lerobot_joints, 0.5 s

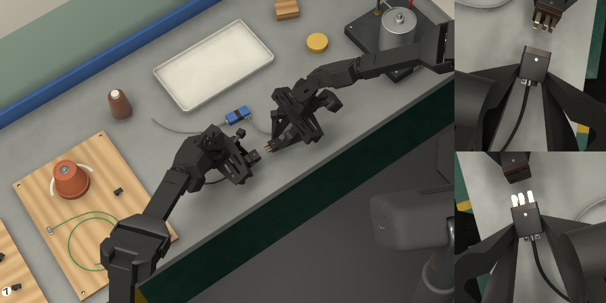R joints 43 13 109 32 38 115, 348 -105 43, 6 51 -86, 100 -8 2, 24. L joints 52 32 80 27 46 125, 354 -21 39, -2 -52 -85, -100 4 0, 24. Camera -403 363 1540, 46 -21 -86, -55 -83 -10
{"right_j1.pos": 43.4, "right_j2.pos": 13.3, "right_j3.pos": 109.0, "right_j4.pos": 32.5, "right_j5.pos": 37.9, "right_j6.pos": 114.9, "right_grip.pos": 36, "left_j1.pos": 52.3, "left_j2.pos": 31.6, "left_j3.pos": 80.1, "left_j4.pos": 27.3, "left_j5.pos": 46.4, "left_j6.pos": 124.7, "left_grip.pos": 36}

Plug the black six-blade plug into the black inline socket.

{"right_j1.pos": 44.0, "right_j2.pos": 14.7, "right_j3.pos": 107.0, "right_j4.pos": 32.3, "right_j5.pos": 38.9, "right_j6.pos": 114.8, "right_grip.pos": 29, "left_j1.pos": 52.3, "left_j2.pos": 32.3, "left_j3.pos": 79.0, "left_j4.pos": 27.6, "left_j5.pos": 47.2, "left_j6.pos": 124.2, "left_grip.pos": 21}
